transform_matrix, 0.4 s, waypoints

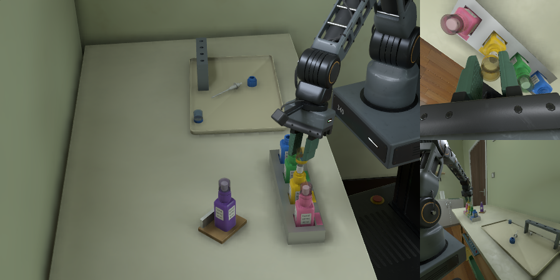R 489 298 170, 24 17 -96, 54 -84 -1, 25. Base. Camera 1086 1373 1082, -27 -76 -58, -93 36 -3
matrix: 0.804 0.543 0.242 0.489 0.516 -0.840 0.168 0.298 0.295 -0.010 -0.956 0.170; gripper: 0.025
base: 0.000 0.000 0.000

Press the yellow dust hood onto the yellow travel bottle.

matrix: 0.802 0.543 0.249 0.491 0.519 -0.840 0.159 0.297 0.296 0.002 -0.955 0.163; gripper: 0.000
